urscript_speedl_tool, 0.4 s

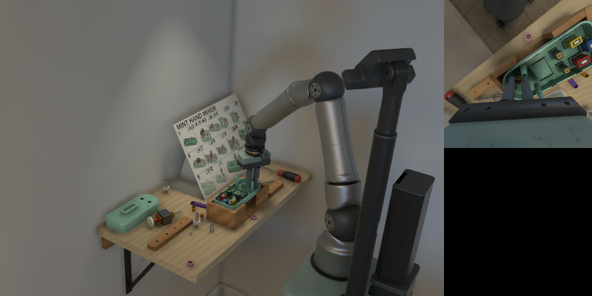R 148 986 1715, 0 100 0, -90 0 -43, 13. Base. Camera 1080, 2 44 90, 100 -4 0

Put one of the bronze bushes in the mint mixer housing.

speedl(in_tool([0.000, -0.001, 0.024, 0.00, 0.00, 0.00]), a=5)
rq_move(255)
set_base([0.000, 0.000, 0.000])
